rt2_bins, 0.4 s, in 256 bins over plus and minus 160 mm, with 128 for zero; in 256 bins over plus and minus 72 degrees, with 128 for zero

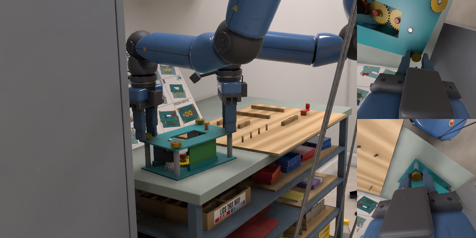R 378 -92 94, 0 0 -100, -56 83 0, 33. L 534 72 96, 0 0 -100, 11 99 0, 33. Base. Camera -204 1116 451, 51 -83 -24, -86 -51 -4

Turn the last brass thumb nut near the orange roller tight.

0 128 128 128 128 128 138 170 127 128 128 128 128 138 154 128 128 128
